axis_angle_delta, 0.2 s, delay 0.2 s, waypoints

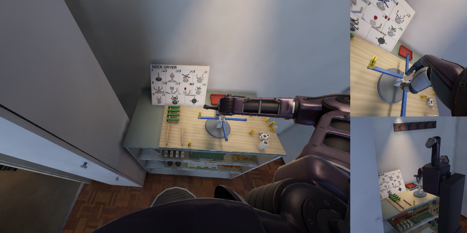R 458 -319 206, 0 -3 -100, 82 -57 2, 12, tips 13 22 105, 13 57 106, 6 36 62, -9 34 55, -18 33 50. Base. Camera 123 -18 709, 59 -12 -80, -20 -98 0

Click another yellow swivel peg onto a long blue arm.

position: -4.1 -5.3 -1.5; rotation: 0.05 0.00 -1.00 13.9; gripper: 1.2; thumb: 0.0 0.0 0.0; index: -0.1 0.0 0.0; middle: 0.0 -0.1 -0.1; little: 0.0 0.0 0.0
base: 0.0 0.0 0.0
